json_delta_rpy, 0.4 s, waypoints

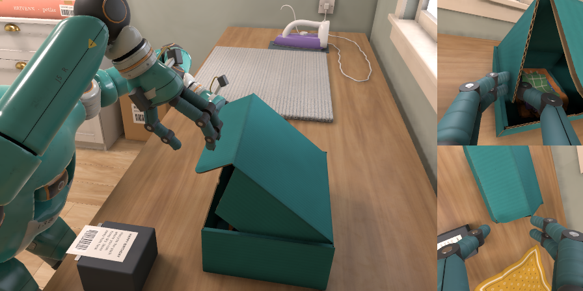R 556 -123 1059, 43 19 -88, 89 -25 39, 62, tips 0 -40 146, 12 39 146, -12 39 147. L 606 170 920, 89 -22 -40, -17 -97 17, 0, tips 0 8 144, 12 -7 145, -12 -9 146. Base. Camera 726 -640 1382, -20 83 -53, 97 23 0

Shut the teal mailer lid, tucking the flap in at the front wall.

{"right": {"position": {"x": 15.6, "y": 47.4, "z": 4.6}, "rotation": {"roll": -9.5, "pitch": 2.1, "yaw": 7.4}, "thumb": {"thumb_x": 0.0, "thumb_y": 0.3, "thumb_z": 0.0}, "index": {"index_x": 0.0, "index_y": -0.7, "index_z": 0.3}, "middle": {"middle_x": 0.0, "middle_y": -0.2, "middle_z": 0.3}}, "left": {"position": {"x": -0.1, "y": 0.1, "z": -0.3}, "rotation": {"roll": -0.2, "pitch": 0.1, "yaw": -0.1}, "thumb": {"thumb_x": 0.0, "thumb_y": -12.4, "thumb_z": -6.1}, "index": {"index_x": 0.0, "index_y": 3.5, "index_z": -0.9}, "middle": {"middle_x": 0.0, "middle_y": 12.1, "middle_z": -5.2}}, "base": {"forward": -0.1, "left": 0.0, "turn_left": 0.0}}
